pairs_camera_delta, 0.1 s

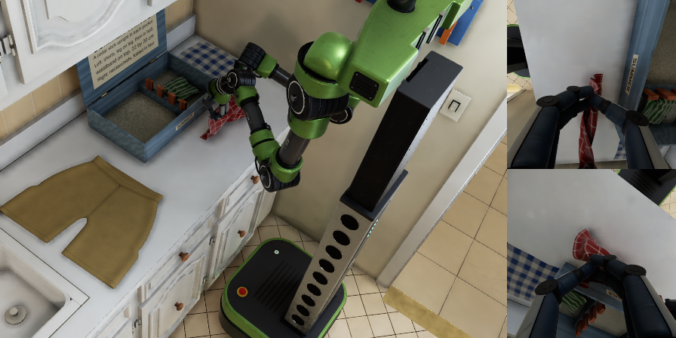R -42 -305 2022, -16 58 80, 2 81 -59, 0, tips 0 -4 142, 12 7 145, -12 7 145. L -144 -198 1926, -21 58 78, -78 -59 22, 0, tips 0 4 141, 12 -5 144, -12 -8 145. Base. Camera 1539, 15 -62 -77

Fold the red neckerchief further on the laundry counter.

R: position x=+11 y=+17 z=+6 grip=+1 thumb thumb_x=+0 thumb_y=+13 thumb_z=-7 index index_x=+0 index_y=-15 index_z=-7 middle middle_x=+0 middle_y=-14 middle_z=-7 | L: position x=+10 y=+17 z=+5 thumb thumb_x=+0 thumb_y=-13 thumb_z=-6 index index_x=+0 index_y=+11 index_z=-5 middle middle_x=+0 middle_y=+13 middle_z=-7
